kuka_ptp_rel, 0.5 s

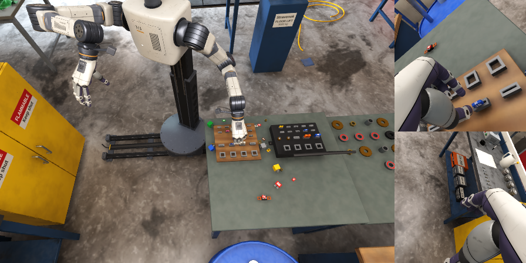R joints 113 18 -84 100 -103 94 -98, 521 19 1380, 0 0 -100, 100 0 0, 96, tips 15 -12 123, 21 106 124, 4 106 125, -13 107 122, -28 104 102. L joints -37 12 47 119 33 -57 1, 253 536 953, 5 3 -100, -84 -54 -5, 7, tips 15 -31 125, 16 -62 125, 6 -44 74, -10 -40 66, -21 -39 59. Torso joints 891. Base. Camera 825 645 2019, -43 -26 -86, -46 89 -4

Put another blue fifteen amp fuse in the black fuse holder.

R: PTP_REL {A1 -0.11, A2 0.07, A3 -0.07, A4 0.09, A5 -0.10, A6 -0.09, A7 0.04}
L: PTP_REL {A1 -1.26, A2 1.49, A3 -4.36, A4 -3.35, A5 -1.19, A6 5.01, A7 1.91}
L: GRIP(7.6)
SET_torso({t1 1.0})
